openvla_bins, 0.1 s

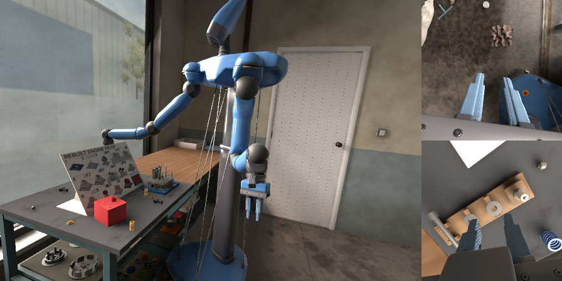R -686 181 1358, 6 100 6, -65 9 -75, 35. L 155 270 714, -6 100 -1, -85 -4 53, 24. Base. Camera 527, 8 -98 -17

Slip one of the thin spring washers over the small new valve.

128 132 128 128 127 128 95 128 128 128 128 128 128 66 128 128 128
